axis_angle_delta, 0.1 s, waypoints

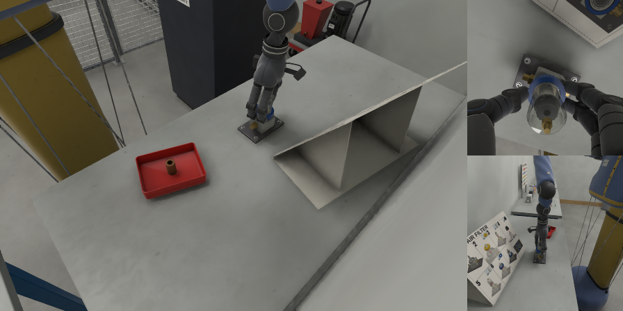R 661 198 75, -1 0 -100, 1 -100 0, 49, tips 0 -35 176, 15 36 178, -15 36 178. Camera 854 -370 590, -28 56 -78, 87 49 4

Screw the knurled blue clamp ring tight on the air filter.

rotation: -0.01 0.00 -1.00 37.7; gripper: 3.4; thumb: 0.0 2.1 -0.6; index: 0.0 -1.8 -0.4; middle: 0.0 -1.7 -0.4
